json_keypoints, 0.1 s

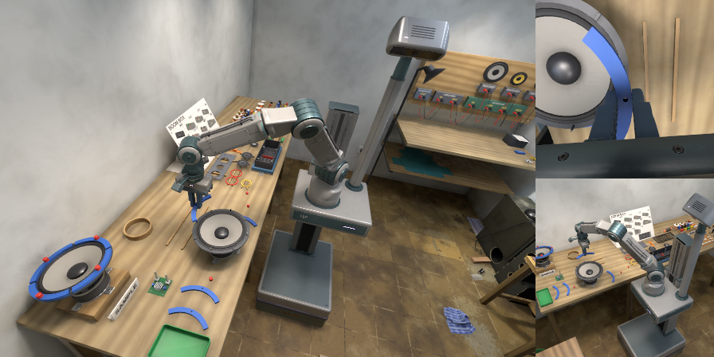R 387 -460 204, 0 0 -100, -1 -100 0, 14. Base. Camera 971 -130 848, -78 -12 -62, -22 97 10
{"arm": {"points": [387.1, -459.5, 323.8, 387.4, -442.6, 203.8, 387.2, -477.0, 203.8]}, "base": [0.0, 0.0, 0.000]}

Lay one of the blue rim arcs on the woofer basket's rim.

{"arm": {"points": [386.3, -459.5, 324.1, 386.7, -449.8, 204.1, 386.6, -469.8, 204.2]}, "base": [20.4, 0.0, 0.000]}
